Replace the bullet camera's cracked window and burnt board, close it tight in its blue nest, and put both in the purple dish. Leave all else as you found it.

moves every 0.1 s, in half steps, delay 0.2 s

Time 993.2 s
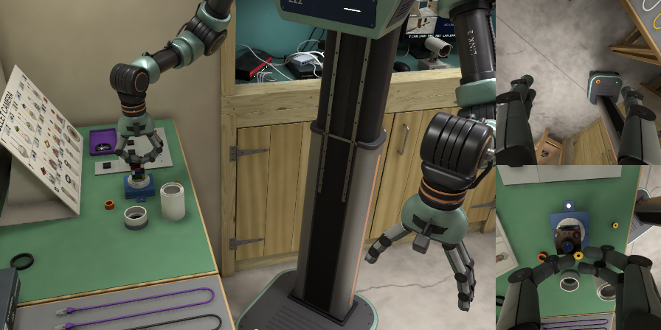C532 R434668525503600501597497525008t500486630i512515631m488507629e472603593 L569634387500600500418500558126t500575645i512426647m488426647e613601449

R526480485498444504500i500499499
R522490486498454504500m500502501
R513496493500474502500
hold
hold
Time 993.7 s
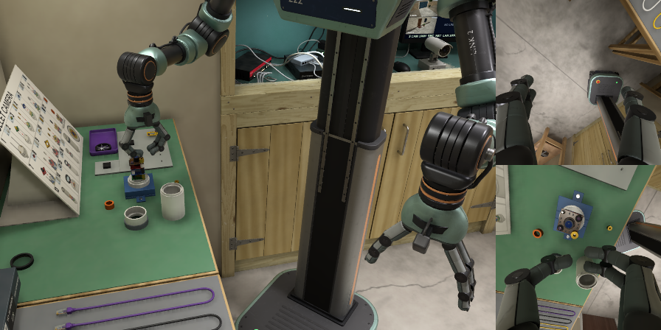C532 R439662522500600500579500561014t500483630i512516631m488515631e476605592 L569634387500600500418500558126t500575645i512426647m488426647e613601449

hold
Rt500510507i500499505m500498505
Rt500514506i500514507m500513507
Rt500515504i500518507m500518507
Rt500513500i500519506m500521506
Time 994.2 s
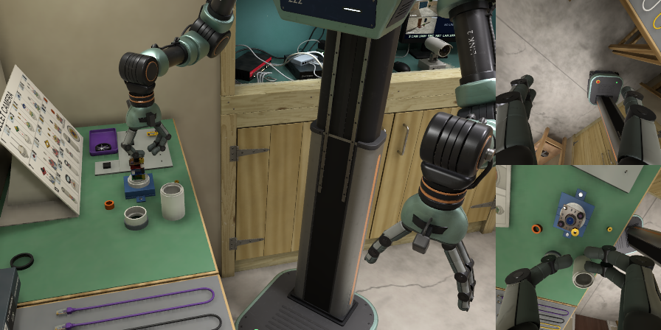C532 R439662521500600500578500562011t500487634i512516633m488515633e476605592 L569634388500600500418500558126t500575645i512426647m488426647e613601449

Rt500508500i500514505m500516505
Ri500510504m500511504
Ri500509504m500509504
Rt500500501i500509503m500509503
Rt500498503i500509503m500509503
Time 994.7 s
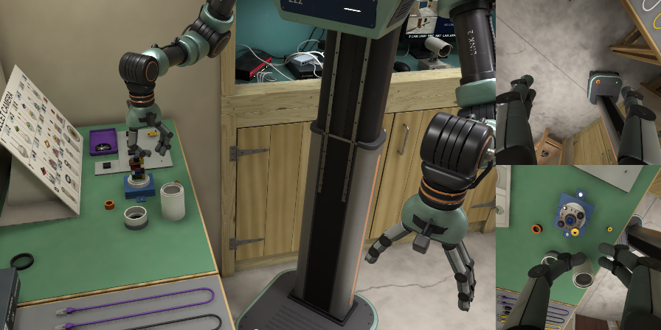C532 R439662521500600500578500562019t500503636i512539642m488540642e476605592 L569634387500600500418500558126t500575645i512426647m488426647e613601449

Rt500496505i500509502m500509502
Rt500496505i500508502m500508502
Rt500497503m500505501
hold
hold
